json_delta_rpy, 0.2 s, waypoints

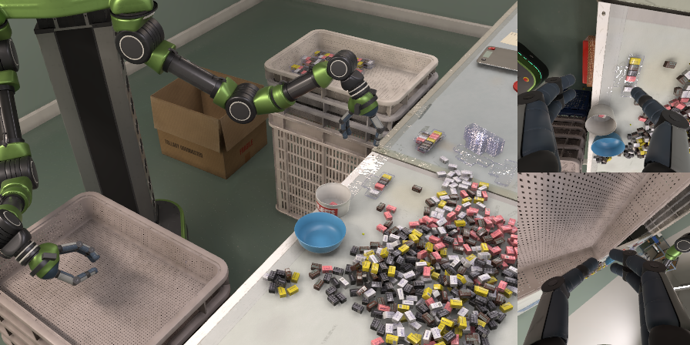R 694 54 822, -21 84 -50, -88 6 47, 16, tips 0 -17 146, 12 16 147, -12 16 147. L 391 849 895, 0 1 -100, 69 73 1, 80, tips 0 49 145, 12 -48 146, -12 -48 147. Camera 1771 403 1880, -79 7 -61, 14 99 -6

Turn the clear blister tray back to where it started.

{"right": {"position": {"x": 0.1, "y": 0.0, "z": -0.1}, "thumb": {"thumb_x": 0.0, "thumb_y": -0.2, "thumb_z": 0.0}, "index": {"index_x": 0.0, "index_y": -0.5, "index_z": -0.7}, "middle": {"middle_x": 0.0, "middle_y": -0.5, "middle_z": -0.7}}, "left": {"position": {"x": -0.7, "y": -0.9, "z": 1.3}, "rotation": {"roll": -0.4, "pitch": 0.2, "yaw": 0.0}, "grip": 0.64, "thumb": {"thumb_x": 0.0, "thumb_y": 0.2, "thumb_z": 0.0}, "index": {"index_x": 0.0, "index_y": 0.4, "index_z": -0.1}, "middle": {"middle_x": 0.0, "middle_y": 0.3, "middle_z": 0.0}}}
